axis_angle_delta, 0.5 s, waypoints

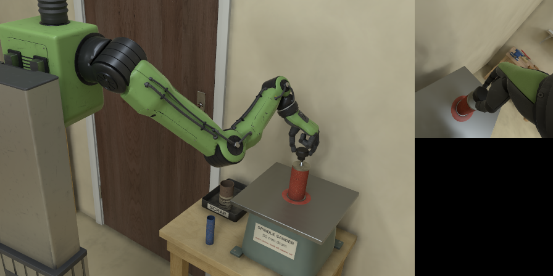R 517 -516 402, 1 0 -100, 15 -99 0, 23, tips 15 20 124, 15 71 125, 7 45 63, -10 43 56. Base. Camera -687 -791 1057, 79 40 -46, 47 -88 4

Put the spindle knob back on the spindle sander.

position: -0.7 -0.4 -0.4; rotation: -0.04 0.20 -0.98 2.0; gripper: 0.8; thumb: 0.1 1.4 -0.3; index: 0.2 -1.5 -0.3; middle: 0.0 0.0 0.0; ring: 0.0 0.0 0.0
base: 0.0 0.0 0.0
